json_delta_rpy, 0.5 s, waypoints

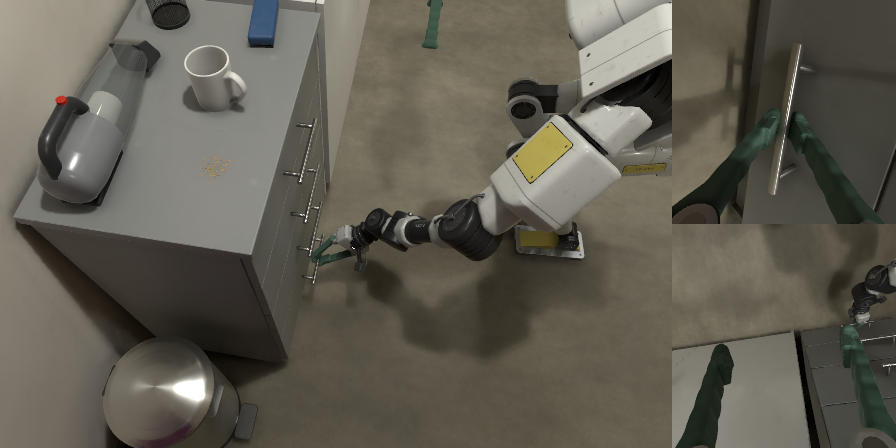R 524 18 773, -3 0 -100, 0 100 0, 124. L 744 359 168, 70 20 -68, 69 0 72, 10. Camera 567 977 1521, 9 -48 -87, -98 -17 -1

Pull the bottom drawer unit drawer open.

{"right": {"position": {"x": -0.1, "y": 0.0, "z": 0.0}, "rotation": {"roll": 0.0, "pitch": -0.1, "yaw": 0.0}}, "left": {"position": {"x": -194.5, "y": -1.2, "z": 1.1}, "rotation": {"roll": 0.0, "pitch": -0.1, "yaw": 0.1}, "grip": 0.00}}
